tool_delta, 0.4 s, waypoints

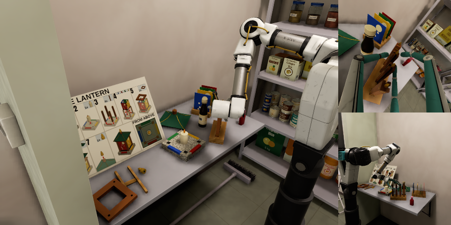R 297 647 1151, 25 47 85, 96 0 -28, 41, tips 0 -27 200, 24 14 199, -23 13 199. Base. Camera 808, 0 50 86, 100 -1 0

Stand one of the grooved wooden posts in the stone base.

R498500506500499500498t500502500i498499500m502499500 B500500500
